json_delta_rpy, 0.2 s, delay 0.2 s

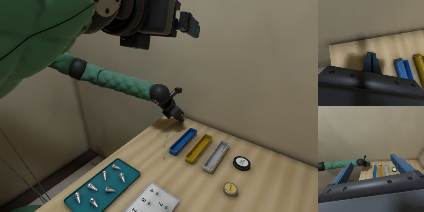R 702 -378 509, 68 66 -31, 70 -71 2, 110. L 935 -19 25, 58 10 -81, 17 -99 0, 2. Camera 565 -740 566, 29 82 -50, 94 -33 0

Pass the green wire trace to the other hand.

{"right": {"position": {"x": 7.8, "y": 32.6, "z": -31.6}, "rotation": {"roll": -2.0, "pitch": 7.5, "yaw": -0.3}, "grip": 0.73}, "left": {"position": {"x": -0.8, "y": -2.7, "z": 34.6}, "rotation": {"roll": -1.2, "pitch": 0.1, "yaw": 0.0}, "grip": 0.00}}
